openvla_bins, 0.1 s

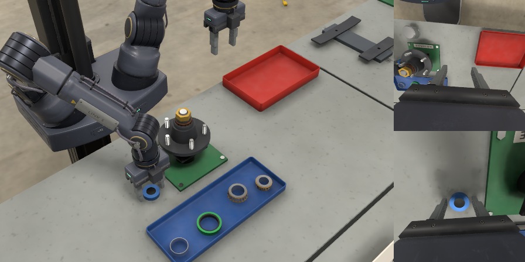R -127 162 1229, 1 71 70, 76 -46 46, 60. L 75 -243 1274, 1 71 71, 77 -46 45, 58. Base. Camera 994, -1 -71 -70

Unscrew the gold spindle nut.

128 124 124 128 128 128 139 128 128 128 128 128 128 135 128 128 128
